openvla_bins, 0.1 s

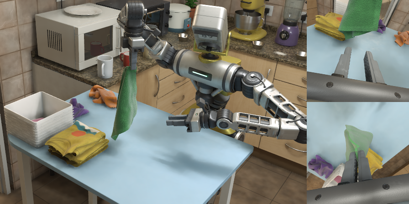R -77 -136 1474, -5 89 46, 34 45 -83, 4. L 67 73 1525, -95 4 32, 27 -42 87, 26. Base. Camera 906, 6 -89 -46

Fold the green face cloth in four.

128 128 128 127 140 134 0 127 127 128 128 128 128 60 128 128 128
